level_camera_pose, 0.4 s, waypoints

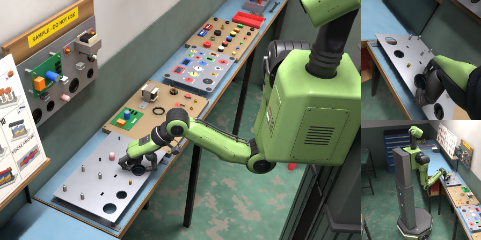R -51 995 949, -1 100 0, -100 -1 -4, 26, tips 16 19 106, 16 77 108, 7 44 70, -10 41 63. Base. Camera 1011, 5 63 77, 100 -8 0
R487749487499600500400499496026t500500500i500500500m500500500r500500500 B500500500

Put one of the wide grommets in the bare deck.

R487750488499600500400499497025t500501500i500499500
